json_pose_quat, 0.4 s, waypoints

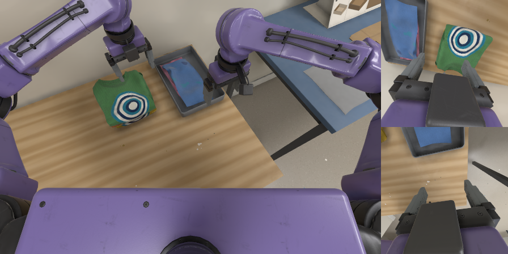R 428 -96 197, 0 0 -100, 46 -89 0, 94. L 506 172 209, 0 0 -100, -51 86 0, 94. Base. Head 0 66. Camera 110 0 657, 41 0 -91, 0 -100 0
{"right": {"position": [0.428, -0.096, 0.197], "rotation": [0.000, -0.972, -0.236, -0.001], "gripper": 0.094}, "left": {"position": [0.506, 0.172, 0.209], "rotation": [0.000, 0.266, -0.964, 0.001], "gripper": 0.094}, "base": [0.000, 0.000, 0.000], "head": [0.002, 1.153]}

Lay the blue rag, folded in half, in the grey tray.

{"right": {"position": [0.384, -0.190, 0.201], "rotation": [-0.001, -0.972, -0.235, 0.002]}, "left": {"position": [0.406, 0.307, 0.210], "rotation": [0.002, 0.303, -0.953, 0.001]}, "head": [0.002, 1.151]}
